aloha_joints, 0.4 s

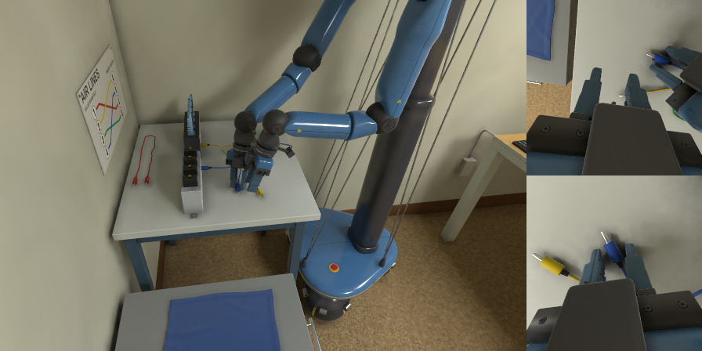R joints -35 31 38 9 -54 -32, 528 127 16, 14 26 -96, 88 -47 1, 30. L joints 1 -1 98 0 -80 -1, 496 220 93, 30 0 -96, 0 -100 0, 33. Torso joints 803. Base. Camera 612 997 745, -15 -77 -62, -99 17 3
[0.011, -0.018, 1.713, 0.001, -1.396, -0.010, 0.35, -0.603, 0.549, 0.659, 0.159, -0.945, -0.551, 0.32, 0.803, 0.000, 0.000, 0.000]

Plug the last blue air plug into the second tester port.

[0.011, -0.017, 1.713, 0.002, -1.396, -0.011, 0.35, -0.602, 0.550, 0.659, 0.159, -0.945, -0.551, 0.00, 0.803, 0.000, 0.000, 0.000]
